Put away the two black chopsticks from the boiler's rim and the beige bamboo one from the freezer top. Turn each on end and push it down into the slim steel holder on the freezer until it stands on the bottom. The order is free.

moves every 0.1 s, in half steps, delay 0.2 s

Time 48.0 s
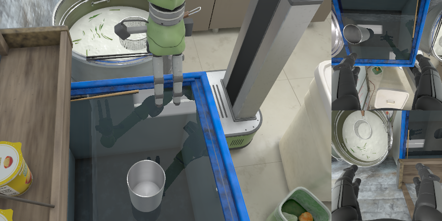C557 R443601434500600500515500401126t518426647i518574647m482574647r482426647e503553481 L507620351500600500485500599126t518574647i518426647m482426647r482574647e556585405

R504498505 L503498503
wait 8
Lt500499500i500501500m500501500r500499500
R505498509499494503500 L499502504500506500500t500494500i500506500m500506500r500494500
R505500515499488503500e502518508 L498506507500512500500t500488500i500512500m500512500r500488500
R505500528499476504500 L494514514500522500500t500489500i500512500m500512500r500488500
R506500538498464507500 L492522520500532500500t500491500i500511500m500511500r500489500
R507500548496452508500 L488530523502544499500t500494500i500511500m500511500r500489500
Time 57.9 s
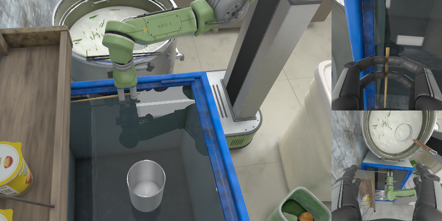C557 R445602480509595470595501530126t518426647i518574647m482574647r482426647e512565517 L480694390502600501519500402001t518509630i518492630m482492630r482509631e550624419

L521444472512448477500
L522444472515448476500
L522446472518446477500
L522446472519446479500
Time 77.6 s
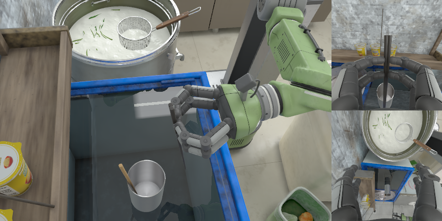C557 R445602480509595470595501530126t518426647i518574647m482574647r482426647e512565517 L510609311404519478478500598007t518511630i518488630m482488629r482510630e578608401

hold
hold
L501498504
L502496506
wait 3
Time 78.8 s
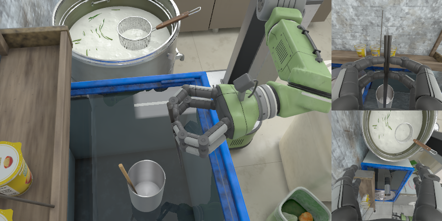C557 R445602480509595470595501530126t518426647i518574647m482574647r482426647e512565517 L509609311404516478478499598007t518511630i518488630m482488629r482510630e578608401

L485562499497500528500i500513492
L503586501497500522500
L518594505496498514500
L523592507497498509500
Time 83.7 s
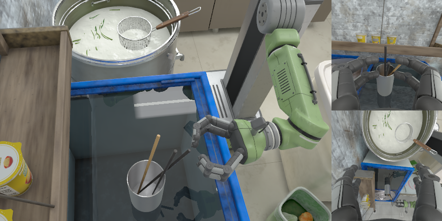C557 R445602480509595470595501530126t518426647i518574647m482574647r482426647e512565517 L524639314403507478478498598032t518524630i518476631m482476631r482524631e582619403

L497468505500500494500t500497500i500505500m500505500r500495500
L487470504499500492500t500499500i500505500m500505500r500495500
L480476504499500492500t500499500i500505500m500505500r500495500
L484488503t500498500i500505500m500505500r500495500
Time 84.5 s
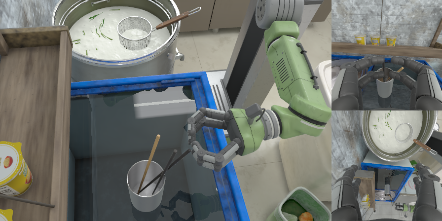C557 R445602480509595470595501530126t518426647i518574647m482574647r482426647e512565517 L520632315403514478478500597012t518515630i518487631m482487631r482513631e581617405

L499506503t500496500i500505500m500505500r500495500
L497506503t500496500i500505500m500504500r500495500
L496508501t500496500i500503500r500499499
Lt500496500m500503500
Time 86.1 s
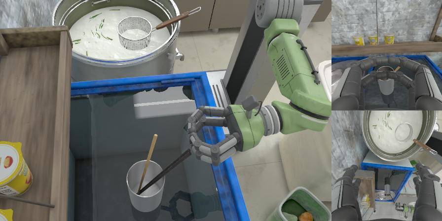C557 R445602480509595470595501531126t518426647i518574647m482574647r482426647e512565517 L520631317404520480482511598000t518508630i518495630m482494630r482506631e581617406

L491500524474516477500
L485500524474516477500
L478502524476516476500m500502499
L472508524477516476500i500502499
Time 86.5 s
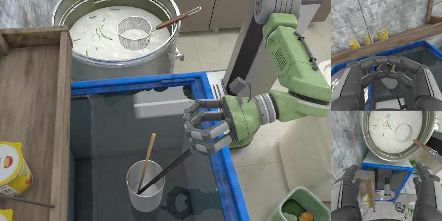C557 R445602480509595470595501530126t518426647i518574647m482574647r482426647e512565517 L518631322406531485494530595000t518508630i518496630m482494630r482506631e580616408

L467510521477518476500
L465510522477518476500
L465510522479518475500
L467510521480518477500
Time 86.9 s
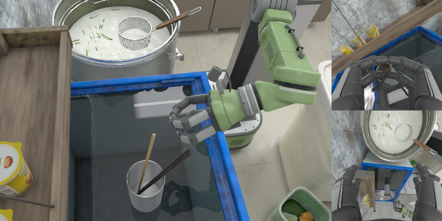C557 R445602480509595470595501530126t518426647i518574647m482574647r482426647e512565517 L512633326412545489513546588000t518508630i518495630m482494630r482506631e578616409

L469510516481518481500
L475514512487514485500
L485518505493508490500
L493516498
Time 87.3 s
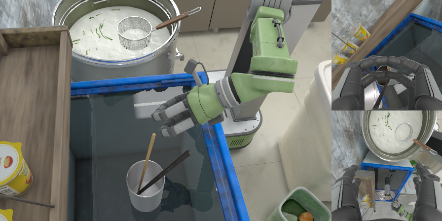C557 R445602480509595470595501530126t518426647i518574647m482574647r482426647e512565517 L504637330420559493534555576000t518508630i518495630m482494630r482506631e575615408

L497510497
Lr500498499
Lm500502499r500498499
L503496503r500498499
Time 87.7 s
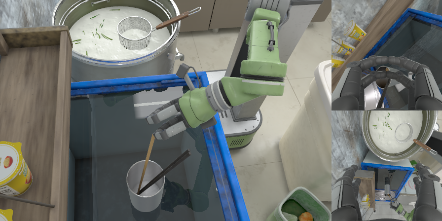C557 R445602480509595470595501530126t518426647i518574647m482574647r482426647e512565517 L502640330422562493538556574000t518508630i518495630m482494630r482506631e573616407

Lr500498498
hold
L497498505
L490498507
L486500509
L489502506
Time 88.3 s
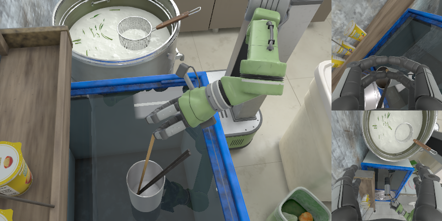C557 R445602480509595470595501530126t518426647i518574647m482574647r482426647e512565517 L502640330422562493537556574000t518508630i518495630m482494630r482507630e573616407

L494504502
L497506499
L499508498
L499508498
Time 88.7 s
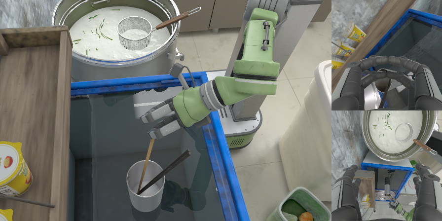C557 R445602480509595470595501530126t518426647i518574647m482574647r482426647e512565517 L499641331422562493537556574000t518508630i518495630m482494630r482507630e573616407

L500508500
hold
Lm500502499
hold
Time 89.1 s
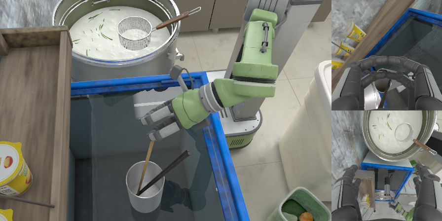C557 R446602481509595470595501530126t518426647i518574647m482574647r482426647e512565517 L499642330422562493537556574000t518508630i518495630m482493630r482506629e572616407

L502504499
Lm500501500
Lr500499500
hold
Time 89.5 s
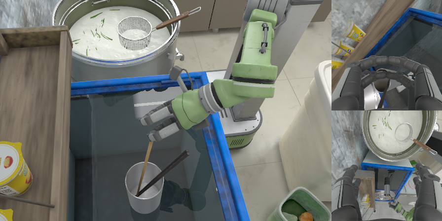C557 R445602480509595470595501530126t518426647i518574647m482574647r482426647e512565517 L499642330422562493537556574000t518508630i518495630m482493629r482506629e572616407

L501500502
L504494505
L505486509
L509474510501500502500
L517470507504496507500m500502499
L530472497511488515500
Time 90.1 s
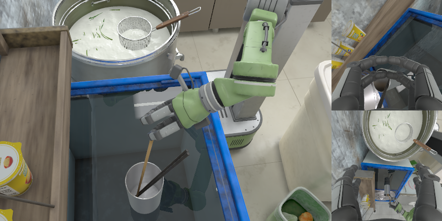C557 R445602480509595470595501530126t518426647i518574647m482574647r482426647e512565517 L499641331422562493537556574000t518508630i518495630m482493630r482506630e573616407

L545476483520482523500
L558476473527476531500r500498499
L563474467533474536500
L562476463535474537500
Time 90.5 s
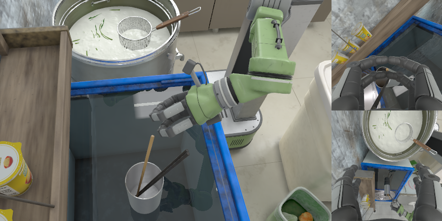C557 R445602480509595470595501530126t518426647i518574647m482574647r482426647e512565517 L503636330418556492529554579000t518508630i518495630m482493630r482506630e575616408

L551482463538474538500
L533494466541476537500
L520500470540478533500
L512502473535482529500
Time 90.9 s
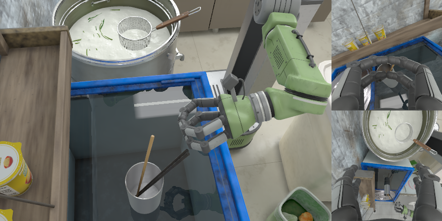C557 R446602480509595470595501530126t518426647i518574647m482574647r482426647e512565517 L516631322408536486500536593000t518508630i518495630m482493630r482506630e580616407

L510504478528486522500
L508500487518492515500
L504500494509496510500m500503499
hold
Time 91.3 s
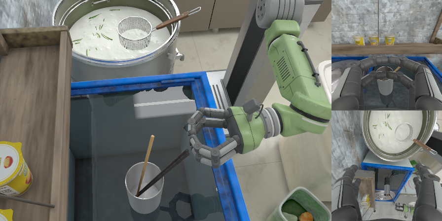C557 R445602480509595470595501530126t518426647i518574647m482574647r482426647e512565517 L520631315404518480481506598000t518508630i518495630m482493630r482506630e581617405

Lr500497499
hold
hold
L499504503
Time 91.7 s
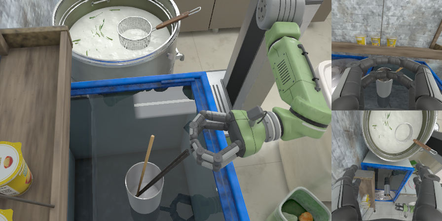C557 R445602480509595470595501530126t518426647i518574647m482574647r482426647e512565517 L520631313403514478478498598000t518508630i518495630m482493630r482506630e581617404

L494508502
L492510501r500498499
L494510502
L496508501
L498508501m500502499
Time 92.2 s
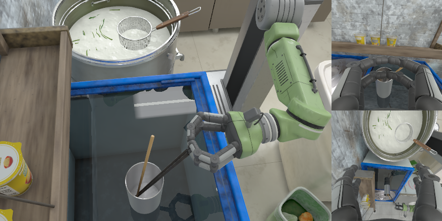C557 R445602480509595470595501530126t518426647i518574647m482574647r482426647e512565517 L519633313403514479478498598000t518508630i518495630m482493630r482506630e581617404

L499508503502500499500
hold
Lt500499499
hold
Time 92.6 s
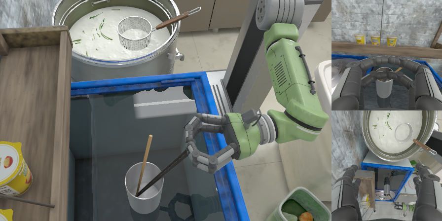C557 R446602480509595470595501530126t518426647i518574647m482574647r482426647e511565517 L519633313403513478478498598000t518508630i518495630m482494629r482506630e581617403

L499506503
L501500504m500501500
L506494504t500499500
L514480504r500498499
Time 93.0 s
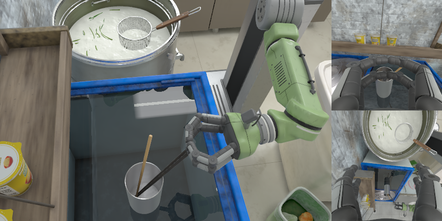C557 R446602480509595470595501530126t518426647i518574647m482574647r482426647e511565517 L519633313403514478478498597000t518509630i518496630m482494629r482506630e581617403

L518470505
L514478506m500502499
hold
hold
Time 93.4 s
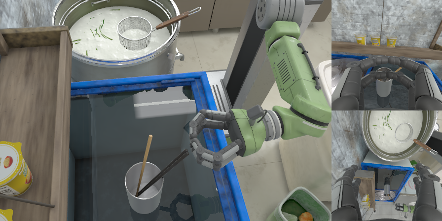C557 R445602480509595470595501530126t518426647i518574647m482574647r482426647e511565517 L521630314403514478478497597000t518509630i518496630m482493630r482506630e581617404

L501498502
hold
hold
L503490503499502498500t500500499i500500499m500500499r500500499
L505478503499504496500t500506500i500493500m500493500r500507500
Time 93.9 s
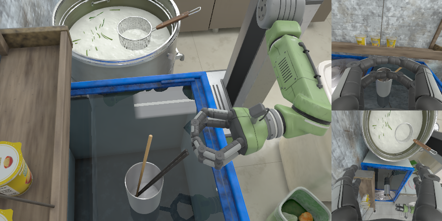C557 R445602480509595470595501530126t518426647i518574647m482574647r482426647e512565517 L521629314403514478478497597000t518509630i518496630m482493630r482506630e581617405

L509462501498508494500t500512501i500484501m500485501r500516501
L511448503499512492500t500514502i500483501m500484501r500517501
L513440502499514490500r500512501
L513442502499514490500t500504500r500505500
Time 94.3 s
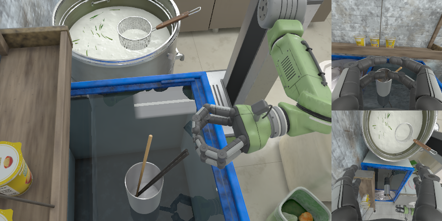C557 R445602480509595470595501530126t518426647i518574647m482574647r482426647e512565517 L522625314403516481481498598009t518515630i518489630m482487630r482512630e582615403

L509456503499512492500
L505472503500508494500
Lm500501500
L501494504t500499500r500499500
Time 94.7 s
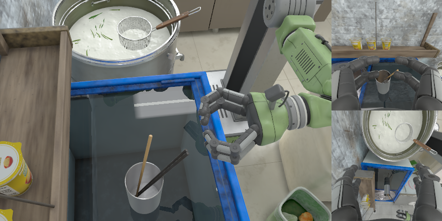C557 R445602480509595470595501530126t518426647i518574647m482574647r482426647e512565517 L524615314403523490489500599030t518524631i518478631m482476631r482524631e582609397

hold
hold
L503498501
hold
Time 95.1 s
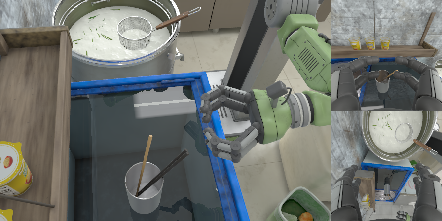C557 R445602480509595470595501530126t518426647i518574647m482574647r482426647e512565517 L524613314403525492492500600030t518523631i518477631m482477631r482523631e582608396

hold
hold
hold
hold
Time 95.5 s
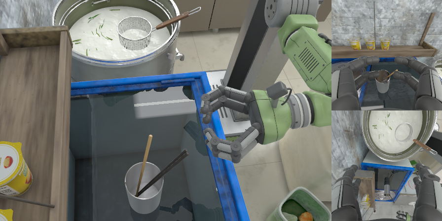C557 R445602480509595470595501530126t518426647i518574647m482574647r482426647e512565517 L524613314403525492492500600030t518523631i518477631m482477631r482523631e583608396

hold
hold
hold
hold
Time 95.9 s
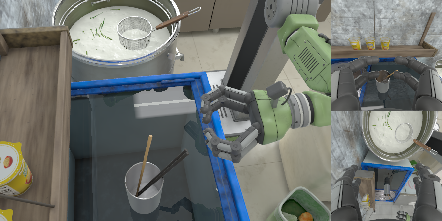C557 R445602480509595470595501530126t518426647i518574647m482574647r482426647e512565517 L524613314403525492492500600030t518523631i518477631m482477631r482523631e583608396

hold
hold
hold
hold
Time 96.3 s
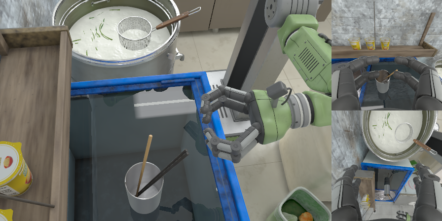C557 R445602480509595470595501530126t518426647i518574647m482574647r482426647e512565517 L524613314403525492492500600030t518523631i518477631m482477631r482523631e583608396

done
